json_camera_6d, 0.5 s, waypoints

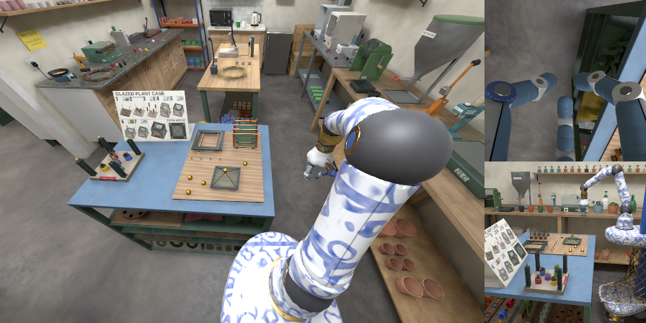R 292 56 678, 2 69 72, -91 -28 29, 21, tips 0 -19 147, 16 9 146, -16 9 146. Base. Head 0 49. Camera 1604, 0 -66 -75
{"arm": {"position": [0.292, 0.056, 0.678], "rotation": [-0.404, 0.667, -0.626, -0.914, -0.281, 0.291], "gripper": 0.021, "thumb": [0.000, -0.019, 0.147], "index": [0.016, 0.009, 0.146], "middle": [-0.016, 0.009, 0.146]}, "base": [0.000, 0.000, 0.000], "head": [0.000, 0.849]}

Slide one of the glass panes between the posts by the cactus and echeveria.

{"arm": {"position": [0.293, 0.056, 0.678], "rotation": [-0.404, 0.667, -0.626, -0.914, -0.282, 0.291], "gripper": 0.022, "thumb": [0.000, -0.019, 0.147], "index": [0.017, 0.009, 0.146], "middle": [-0.016, 0.009, 0.147]}, "base": [0.005, -0.055, 0.182], "head": [-0.002, 0.849]}
